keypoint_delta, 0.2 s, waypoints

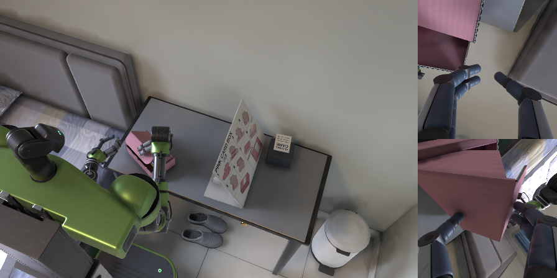R -266 1491 926, -57 81 10, -68 -40 -61, 87, tips 0 -53 146, 12 53 147, -12 51 147. L -443 1516 988, 62 -4 78, -76 22 61, 23, tips 0 21 145, 12 -20 147, -12 -20 146. Base. Camera 1633, 1 84 55, 100 -1 0

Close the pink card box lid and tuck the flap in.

R491504494512496507518520513t500504500i500495500m500496500 L500500500503499497496501503t500500500i500500500m500500500 B500500500
